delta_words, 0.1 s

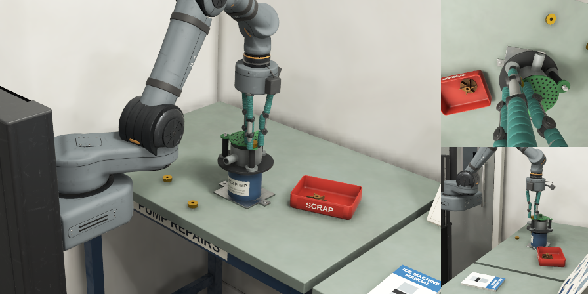R 94 735 1646, -1 100 0, -99 -1 -14, 24. Base. Camera 912, 1 42 91, 100 -2 0

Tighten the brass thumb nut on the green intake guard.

R right 0 cw 22 close 10 B500500500
